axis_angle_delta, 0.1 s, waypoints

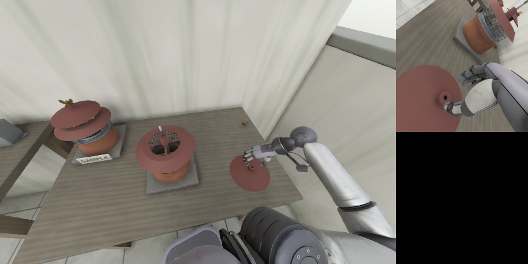R 273 -357 84, 0 1 -100, 52 85 1, 46, tips 13 10 104, 18 68 105, 4 69 105, -11 69 102. Base. Camera 121 -34 585, 61 -26 -75, -40 -92 0

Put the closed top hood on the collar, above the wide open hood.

position: -0.3 -0.3 -0.5; rotation: -0.31 0.02 0.95 1.1; gripper: 4.6; thumb: -0.1 0.0 0.0; index: 0.0 -0.1 0.0; middle: -0.1 0.0 0.0; ring: 0.0 0.0 0.0
base: 0.0 0.0 0.0
